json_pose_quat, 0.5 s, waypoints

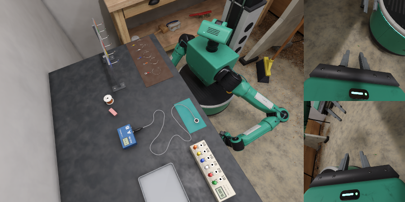R 312 228 299, -25 78 -57, 82 -14 -55, 34. L 310 457 311, 17 -64 -75, -98 -20 -5, 30. Camera 767 574 1560, -15 -46 -88, -86 50 -11
{"right": {"position": [0.312, 0.228, 0.299], "rotation": [0.450, -0.744, -0.479, -0.120], "gripper": 0.034}, "left": {"position": [0.310, 0.457, 0.311], "rotation": [0.207, 0.718, -0.599, 0.289], "gripper": 0.030}}

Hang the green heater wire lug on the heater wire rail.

{"right": {"position": [0.338, 0.274, 0.124], "rotation": [0.400, -0.578, -0.687, -0.182]}, "left": {"position": [0.310, 0.457, 0.310]}}
